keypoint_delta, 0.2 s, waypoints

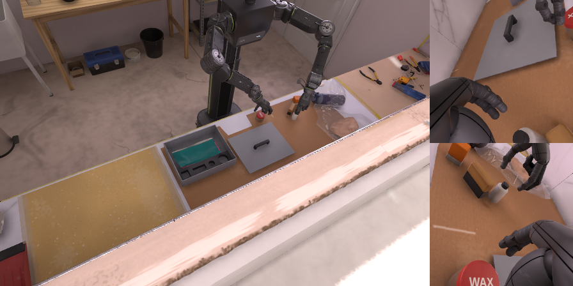R 373 1168 1042, 0 100 0, 99 0 -17, 76, tips 13 -4 105, 20 86 106, 5 83 105, -8 34 56, -18 33 50. L 600 1158 1064, 0 100 0, 41 0 91, 54, tips 12 -6 105, 20 -72 106, 6 -72 105, -8 -34 56, -17 -33 50. Base. Camera 1248, 6 83 56, 100 -7 0

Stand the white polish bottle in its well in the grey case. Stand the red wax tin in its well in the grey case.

R500505500505500499496500500t500502500i500499500m500499500r500500500l500500500 L499507500499500495503500503t500498500i500501500m500500500r500499500l500500500
